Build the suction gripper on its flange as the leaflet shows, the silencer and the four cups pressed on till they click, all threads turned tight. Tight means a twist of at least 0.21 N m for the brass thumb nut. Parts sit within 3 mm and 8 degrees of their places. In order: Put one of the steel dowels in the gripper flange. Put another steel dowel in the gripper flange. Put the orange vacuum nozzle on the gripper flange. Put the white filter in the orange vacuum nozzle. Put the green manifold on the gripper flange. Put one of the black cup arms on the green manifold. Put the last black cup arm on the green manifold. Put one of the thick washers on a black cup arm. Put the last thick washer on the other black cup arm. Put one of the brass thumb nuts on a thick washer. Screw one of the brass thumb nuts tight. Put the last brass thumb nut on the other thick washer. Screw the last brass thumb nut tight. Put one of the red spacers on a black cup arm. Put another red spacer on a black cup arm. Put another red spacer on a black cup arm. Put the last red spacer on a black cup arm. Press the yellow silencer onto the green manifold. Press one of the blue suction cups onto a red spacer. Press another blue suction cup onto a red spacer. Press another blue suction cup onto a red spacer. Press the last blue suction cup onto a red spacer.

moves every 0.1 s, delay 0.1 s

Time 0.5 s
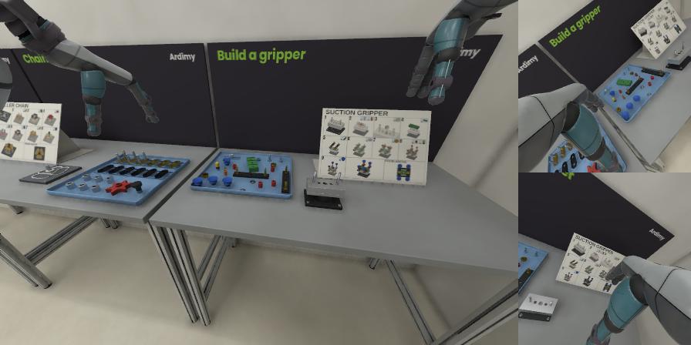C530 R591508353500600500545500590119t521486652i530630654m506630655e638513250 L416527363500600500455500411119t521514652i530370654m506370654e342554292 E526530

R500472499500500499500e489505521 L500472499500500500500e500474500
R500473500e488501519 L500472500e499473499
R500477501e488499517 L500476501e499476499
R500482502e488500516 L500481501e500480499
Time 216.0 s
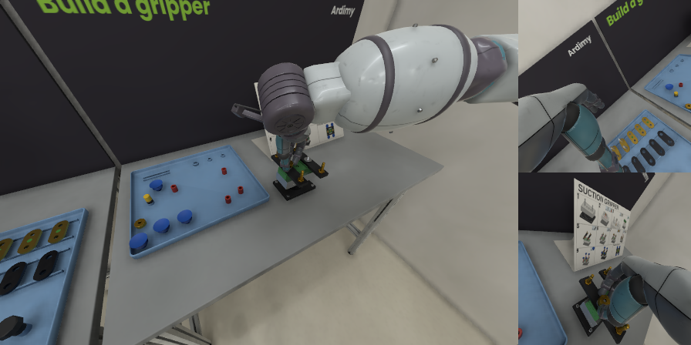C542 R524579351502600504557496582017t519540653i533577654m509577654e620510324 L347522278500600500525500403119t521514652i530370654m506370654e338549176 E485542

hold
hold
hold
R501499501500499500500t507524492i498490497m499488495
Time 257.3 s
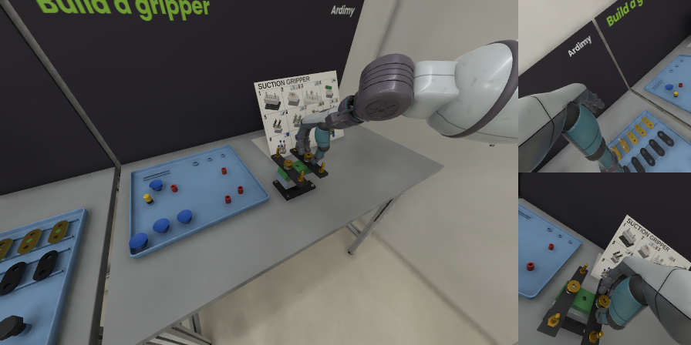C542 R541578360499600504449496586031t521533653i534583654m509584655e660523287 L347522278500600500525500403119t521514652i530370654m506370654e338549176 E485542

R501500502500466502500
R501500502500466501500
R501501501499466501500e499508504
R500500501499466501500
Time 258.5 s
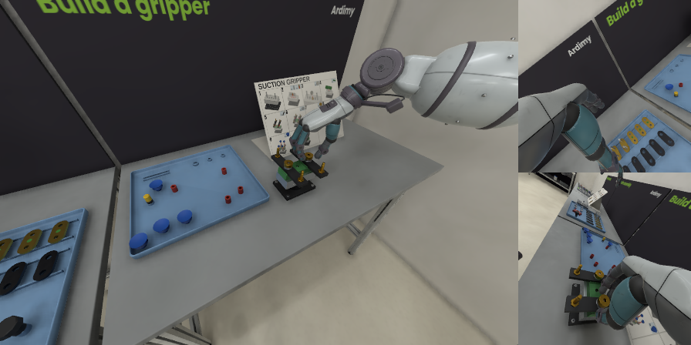C542 R541578360496600500400496498030t521533653i534583654m509584655e656527293 L347522278500600500525500403119t521514652i530370654m506370654e338549176 E485542

Rm500499500
R500500500500501500500t500504500i500497500m500495500
R500500500500502500500i500496500m500495500
R500500500500504500500t500504500m500494499
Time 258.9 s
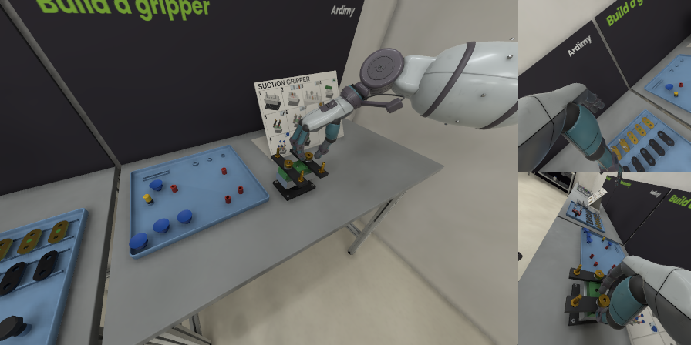C542 R541579360496600500400496500025t521535653i534581654m509580655e656527293 L347522278500600500525500403119t521514652i530370654m506370654e338549176 E485542

R500500500500505500500t500504500i500496500m500499499
R500500500500510500500i500501500
R501500499500516500500t501500500i499500500m500499500
R501500499500524500500t501506498i499497499m500495499
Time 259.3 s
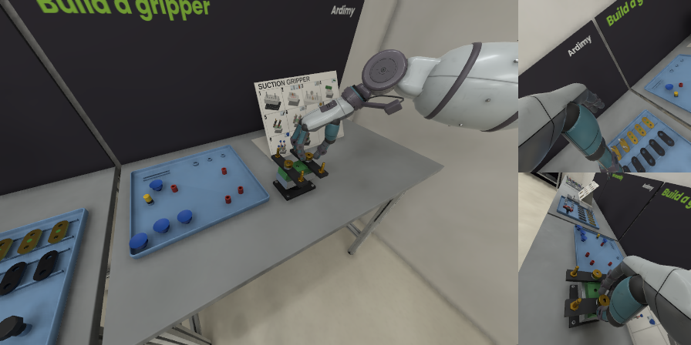C542 R541579360496600501402496519023t521537653i533581655m509579654e658528290 L347522278500600500525500403119t521514652i530370654m506370654e338549176 E485542

R500500499500531501500t502512497i499492498m500493498
R500499499500535501500t502516496i499491498m499491497
R500499498501535500500t502515496e506499489
R499499499501534500500t502515496i499491498m499491497
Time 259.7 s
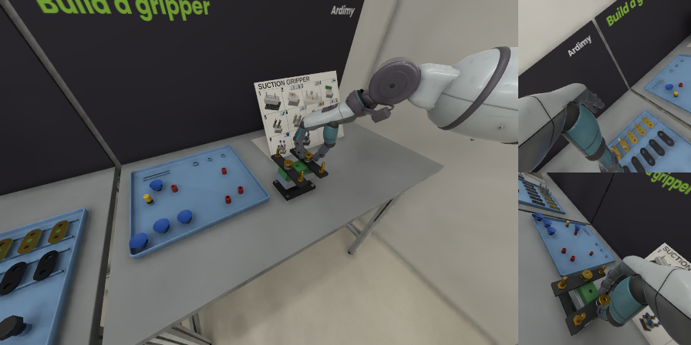C542 R541579360497600502420496560018t521540653i534579655m509578654e661529285 L347522278500600500525500403119t521514652i530370654m506370654e338549176 E485542

R499499499501535500500
R499499499500537500500e493503512
R499499499500538500500
R499500500500541500500
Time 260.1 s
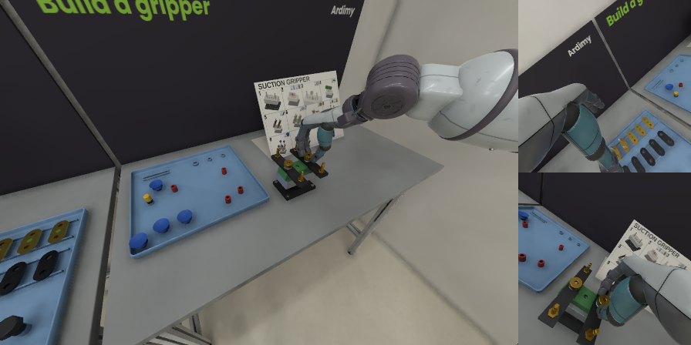C542 R541578360497600503462496592018t521540653i534578655m508577654e659528288 L347522278500600500525500403119t521514652i530370654m506370654e338549176 E485542

R498500500501544499500
R498499500500546498500
R498500501500547498500e456479549
R498500501499548498500e451474548
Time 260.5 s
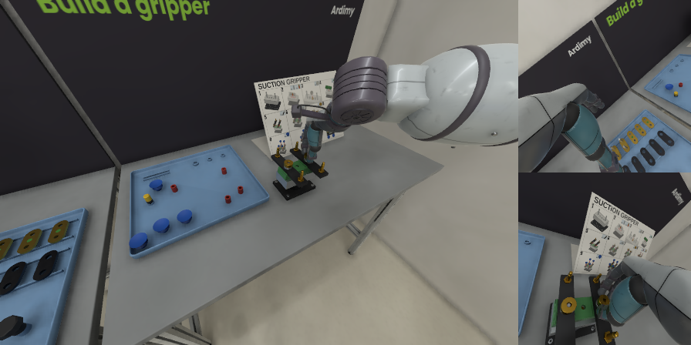C542 R541578360499600504528497596018t521539653i534578655m508576654e646523305 L347522278499600500525500403119t521514652i530370654m506370654e338549176 E485542

R498500501499549498500e449470544
R498500502499550498500e445457537
R498500502499550498500e444451529
R499500502499545497500e453459521
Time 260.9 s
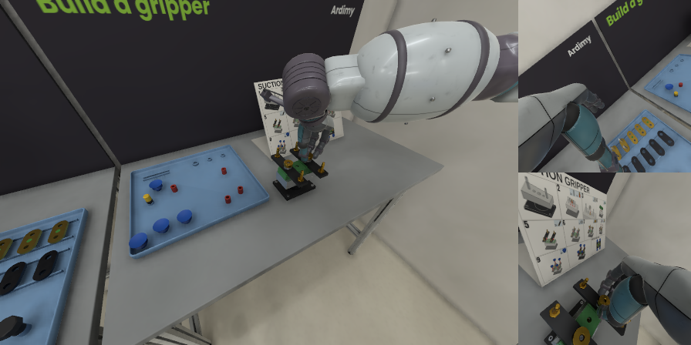C542 R540578360501600503585497553018t520539653i534577655m508576654e625507320 L347522278499600500525500403119t521514652i530370654m506370654e338549176 E485542

R500499502499535498500e465475514
R500500502499523498500e479484508
hold
R500499502499503499500
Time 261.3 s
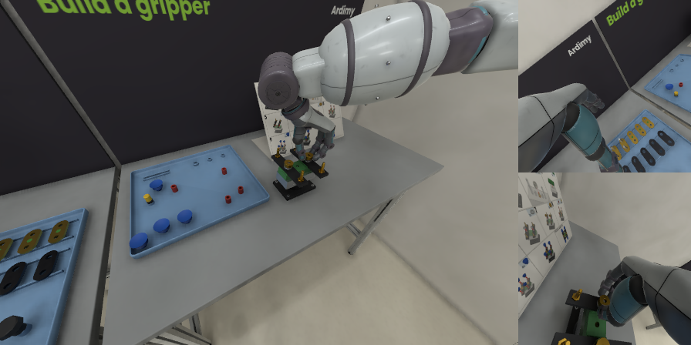C542 R540578360504600502598496520018t520539653i534577654m508576654e616499323 L347522278500600500525500403119t521514652i530370654m506370654e338549176 E485542

Rt504517495
R500500501
R501500501500499500500t502509498i499497499m500496499
R501500501500497500500t500499500i500499500m500499500
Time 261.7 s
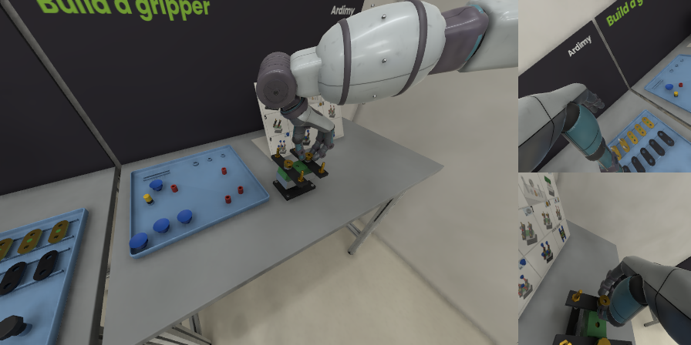C542 R540578360504600501598496520018t520538653i534577654m508577654e616500323 L347522278500600500525500403119t521514652i530370654m506370654e338549176 E485542

R500500501499493500500i500501500m500501500
R500500501499485500500
R500500500500475500500t500500499i500501500m500501500e517499489
R501500499501465500500i500502500m500501500
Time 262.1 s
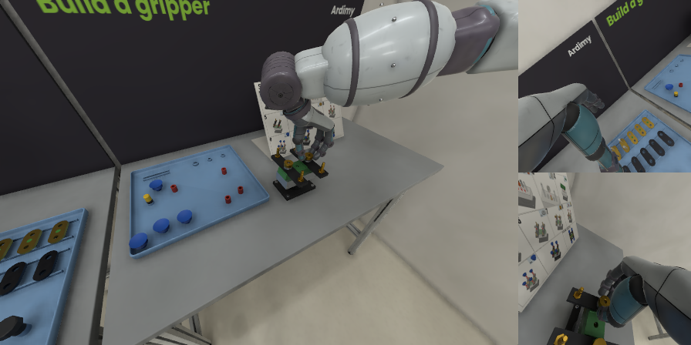C542 R540578360504600502588496546022t520536653i534578655m508578655e620500321 L347522278500600500525500403119t521514652i530370654m506370654e338549176 E485542

R501500498501457500500t500496500i500505500m500505500e536507476
R502500498501452500500t501496500m500506499
R502500498501450500500m501505499e552521462
R502500498500449501500t501499500m501501500
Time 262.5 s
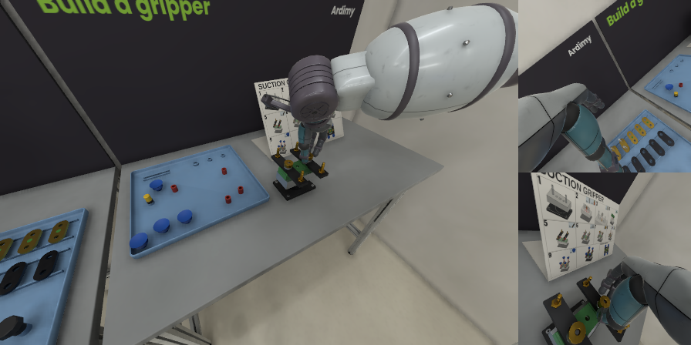C542 R540579360503600504546495589031t520532653i534583655m508584654e637505309 L347522278500600500525500403119t521514652i530370654m506370654e338549176 E485542

R502499498500451501500e552532454
R502499499501456502500
R502500500501459502500
R502501500500461502500
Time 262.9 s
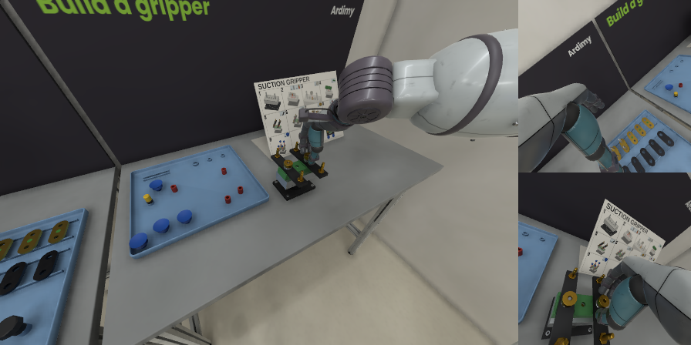C542 R541579360501600504480496598031t521532653i534583655m509583655e655517293 L347522278500600500525500403119t521514652i530370654m506370654e338549177 E485542

R502500501500463502500
R501499501500464502500e515523481
R501500501500465502500
R501501502500466501500
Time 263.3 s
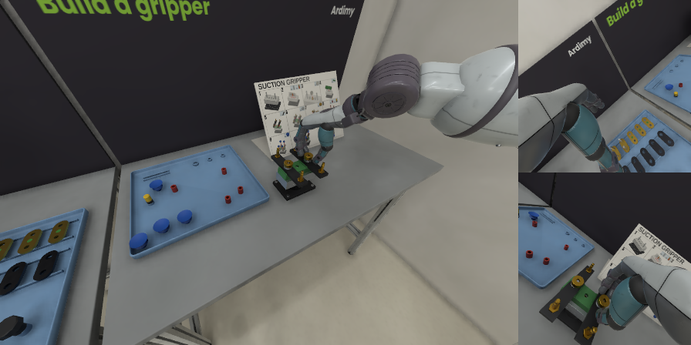C542 R541579360498600504433496574031t521532653i534583655m509583655e661526285 L347522278500600500525500403119t521514652i530370654m506370654e338549176 E485542

R501500502499466501500
R500500502499466501500e496505508
R500500502499465501500
R501500501499466501500
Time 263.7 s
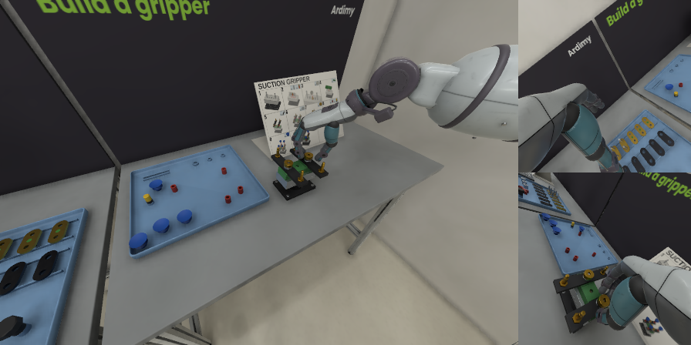C542 R541578360496600502405496531031t521532653i534583655m509583655e660527287 L347521278500600500525500403119t521514652i530370654m506370654e338549176 E485542

R500499501499470501500
R499500501499477500500
R499500501499488500500
hold
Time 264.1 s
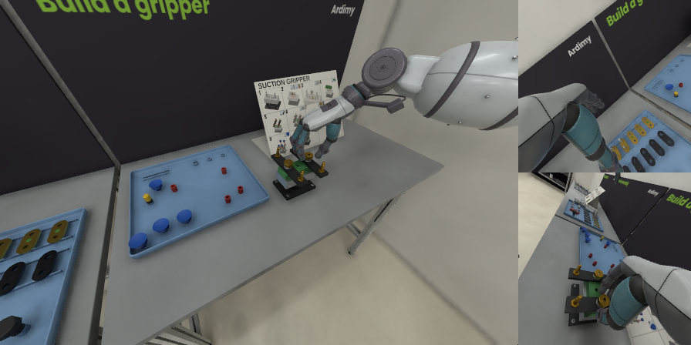C542 R541578360495600501400495498031t521532653i534583655m509583655e656527293 L347521278500600500525500403119t521514652i530370654m506370654e338549176 E485542

hold
R500500499500502500500t501501500i500499500m500499500
R500500500500503500500t501504500i500496500m500495500
R500500500499504500500i500495500
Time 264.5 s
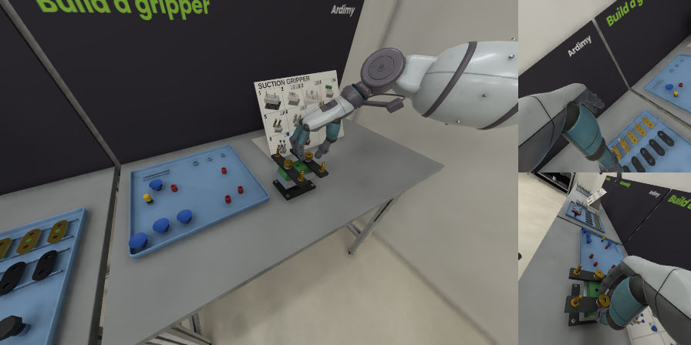C542 R541578360495600500400495501028t521533653i534582655m509582655e656527293 L347521278500600500525500403119t521514652i530370654m506370654e338549176 E485542

R500500500500506500500t500504500i500495500m500495500
R500500499500512500500t500503501i499500500m500499500
R501500499500519500500t500503501i500501500
R501500499500526500500t500502499i499497499m500497499
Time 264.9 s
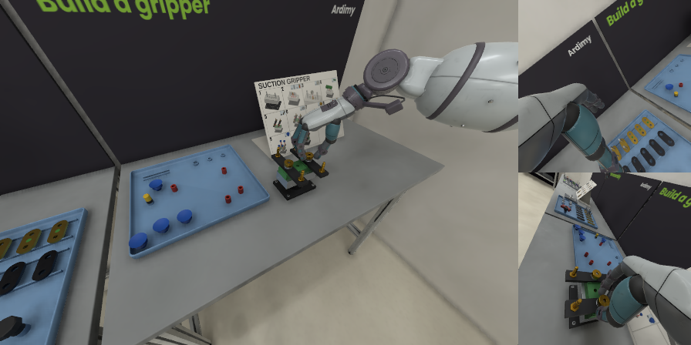C542 R541578360496600500402496518022t521537654i534580655m509579655e659528290 L347521278500600500525500403119t521514652i530370654m506370654e338549176 E485542

R500500499500532500500t501508497i499493498m499494498e510501484
R500499499500535500500t501513495i499490497m499490496
R500499499501535500500t501514495i499490497
R500499499501535500500t501514496
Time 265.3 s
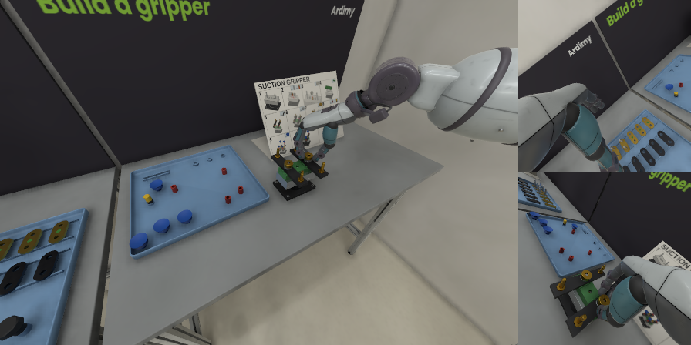C542 R541579360497600502422497563018t521539652i534578654m509577654e662529285 L347522278500600500525500403119t521514652i530370654m506370654e338549176 E485542

R500499499501536500500m500491497
R499499499501537500500i498491498
R499499499501539500500
R499499499500542500500
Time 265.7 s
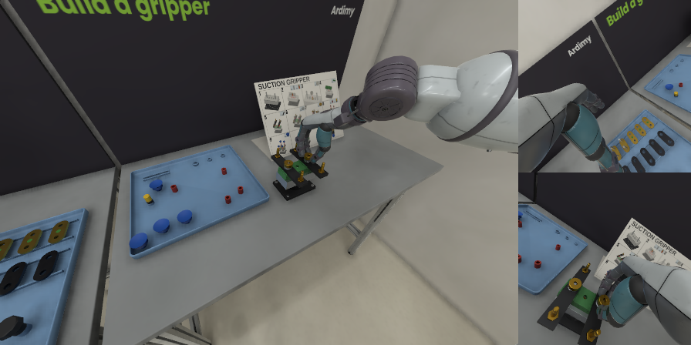C542 R541579360498600504466496594018t521539652i534578655m509577654e659527289 L347522278500600500525500403119t521514652i530370654m506370654e338549176 E485542

R499499500500544499500
R498500500500547499500
R498500500500549499500
R498500501499550498500e449481550
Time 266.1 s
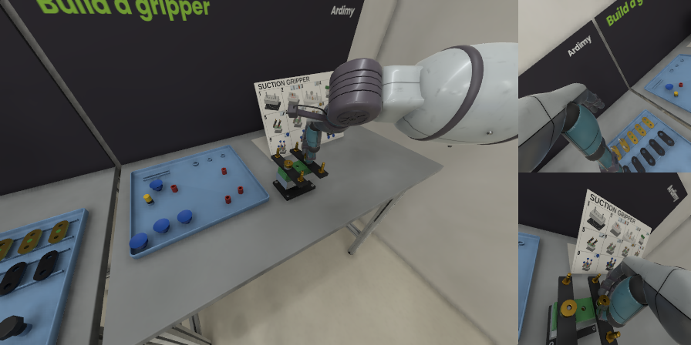C542 R541579360499600504534496594018t521538652i534577655m509576654e645522306 L347522278499600500525500403119t521514652i530370654m506370654e338549176 E485542

R498500501498551498500e446469544
R498500501499551498500e442453535
R498500502499549497500e445448526
R499499502499541497500e456462518
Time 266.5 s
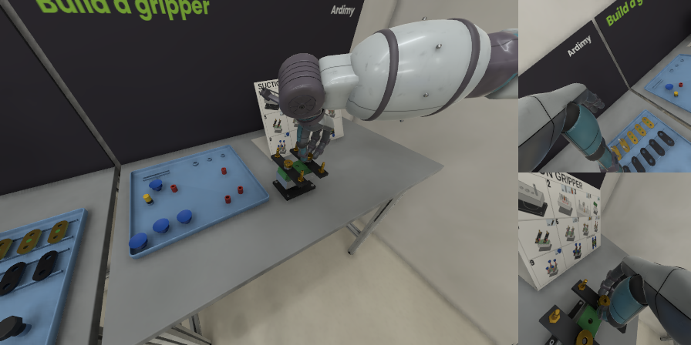C542 R540579360502600503588497547018t520538653i533576654m509576654e623506321 L347522278499600500525500403119t521514652i530370654m506370654e338549176 E485542

R499499502499531498500e469475511
R500500502499517499500e482484505
R500499501499506499500
Rt504516496
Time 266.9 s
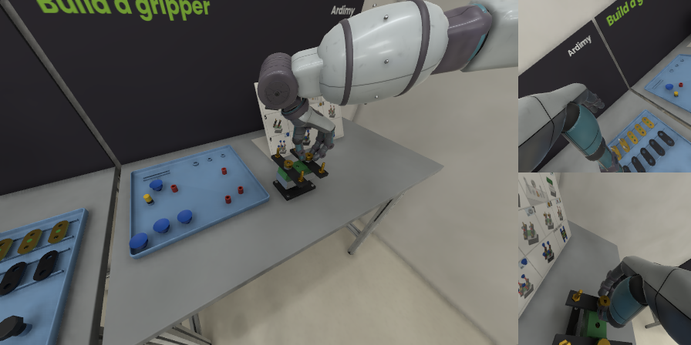C542 R540579360504600501598496520018t520538653i533576654m509577654e615499323 L347522278500600500525500403119t521514652i530370654m506370654e338549176 E485542

hold
Rt503511498i499496499m500495498
R500500501500499500500t501504499i500498499m500498499
R500500501500497500500t499500500i500501500m500501500
